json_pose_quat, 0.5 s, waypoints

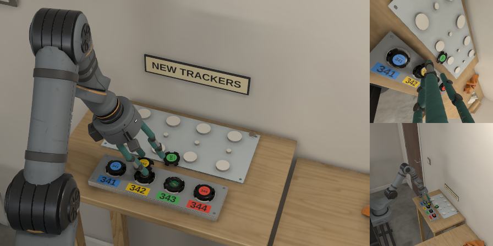R 587 37 58, 26 -32 -91, 96 3 26, 52. Base. Camera -305 -361 1104, 69 23 -69, 33 -94 1
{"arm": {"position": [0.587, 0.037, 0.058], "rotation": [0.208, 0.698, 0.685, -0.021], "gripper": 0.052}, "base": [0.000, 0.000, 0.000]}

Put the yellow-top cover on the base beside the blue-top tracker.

{"arm": {"position": [0.568, 0.029, 0.048], "rotation": [0.208, 0.710, 0.672, -0.032], "gripper": 0.050}}
